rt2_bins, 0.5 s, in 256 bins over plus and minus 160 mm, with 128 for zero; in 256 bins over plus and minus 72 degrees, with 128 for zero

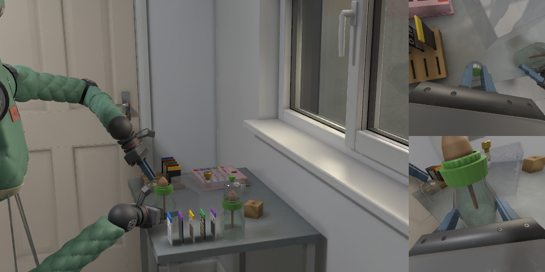R 595 -48 37, 73 65 -22, 66 -75 0, 78. L 585 143 97, 48 -18 -86, -36 -93 0, 18. Base. Camera 312 -1685 709, 24 94 -25, 97 -26 -2

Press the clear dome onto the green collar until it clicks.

0 128 128 128 128 128 128 93 126 86 200 128 128 128 231 128 128 128
